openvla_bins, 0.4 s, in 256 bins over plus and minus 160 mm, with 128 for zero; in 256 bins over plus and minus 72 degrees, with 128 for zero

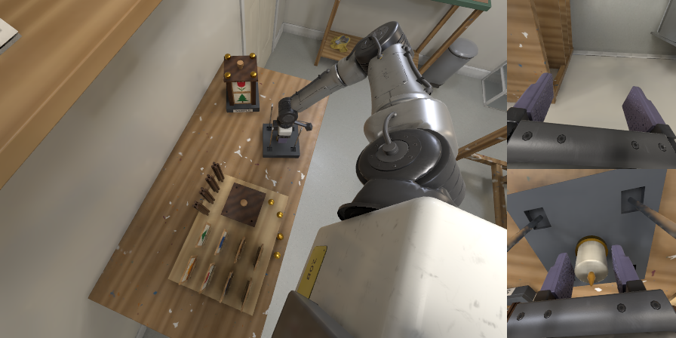R 130 -156 913, 0 36 93, -1 93 -36, 52. L -346 638 364, 0 37 93, -46 82 -33, 94. Base. Head -62 68. Camera 861, 0 -37 -93

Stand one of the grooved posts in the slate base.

128 124 118 128 128 128 140 128 128 128 128 128 128 255 128 128 128 128 128
